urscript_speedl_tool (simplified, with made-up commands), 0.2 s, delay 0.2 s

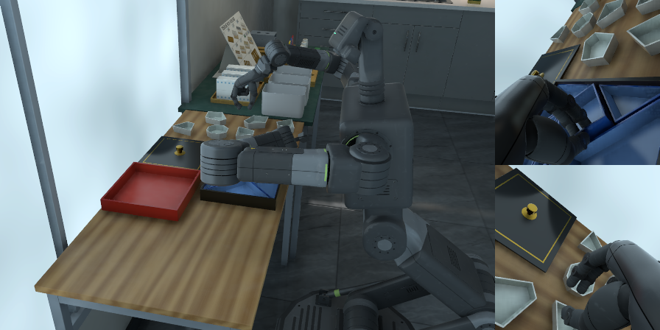R 5 631 1574, 0 100 -1, -98 0 21, 22, tips 15 29 125, 24 65 125, 6 65 125, -10 41 66, -21 39 60. L 42 749 1316, -14 98 17, 53 22 -82, 0, tips 15 -40 123, 24 -53 125, 5 -53 125, -10 -43 56, -22 -42 51. Base. Camera 797, 1 49 87, 100 -2 0

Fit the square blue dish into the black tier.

right: speedl(in_tool([0.145, 0.103, 0.020, -0.05, 0.01, -0.83]), a=5)
right: rq_move(172)
right: set_thumb([0.000, 0.000, 0.000])
right: set_index([0.000, 0.000, 0.000])
right: set_middle([0.000, 0.000, 0.000])
right: set_ring([0.000, 0.000, 0.000])
right: set_little([0.000, 0.000, 0.000])
left: speedl(in_tool([-0.001, 0.002, -0.008, 0.00, 0.00, 0.00]), a=5)
left: rq_move(254)
left: set_thumb([-0.003, 0.020, 0.005])
left: set_index([0.003, -0.020, 0.002])
left: set_middle([0.000, -0.021, 0.004])
left: set_ring([0.000, 0.000, 0.000])
left: set_little([0.000, 0.000, 0.000])
set_base([0.000, 0.000, 0.00])
